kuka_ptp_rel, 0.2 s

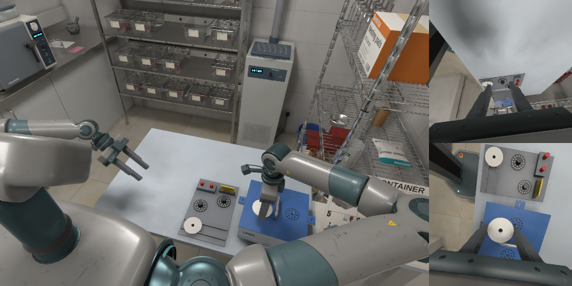R joints 107 64 -115 127 -90 78 -29, 468 -336 154, 0 1 -100, 100 1 0, 71. L joints 82 63 -96 121 111 -44 -45, 494 158 158, 1 -71 -70, 100 2 0, 50. Torso joints 770. Base. Camera -52 -285 912, 71 19 -68, 27 -96 2

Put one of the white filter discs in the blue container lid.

R: PTP_REL {A1 0.43, A2 2.17, A3 -0.50, A4 -4.23, A5 0.59, A6 0.37, A7 -6.39}
R: GRIP(70.2)
L: PTP_REL {A1 -0.09, A2 -0.02, A3 -0.04, A4 -0.04, A5 -0.05, A6 0.08, A7 -0.07}
SET_torso({t1 1.0})
